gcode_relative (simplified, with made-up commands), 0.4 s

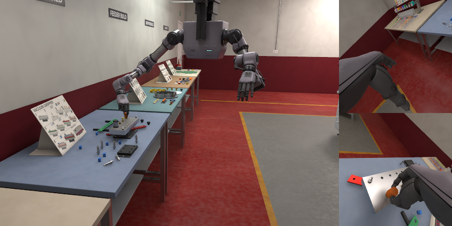R 368 -457 119, -1 0 -100, 67 74 -1, 8, tips 12 30 123, 22 63 125, 5 44 70, -11 40 62, -27 38 57. L 498 375 336, 0 0 -100, -100 0 0, 96, tips 15 12 123, 26 -105 124, 5 -106 125, -16 -106 122, -40 -102 103. Base. Camera 2029 629 615, -89 -40 -24, -41 91 1

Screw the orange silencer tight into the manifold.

T1 G91 G1 X-1.5 Y-0.9 Z0.6 A0.3 B0.2 C-39.5 S0.0
T1 M100 (thumb) 0.4 -1.2 0.4
T1 M100 (index) 0.0 0.5 0.4
T1 M100 (middle) 0.0 0.1 -3.8
T1 M100 (ring) -0.1 0.5 -2.7
T1 M100 (little) -0.1 0.0 -2.6
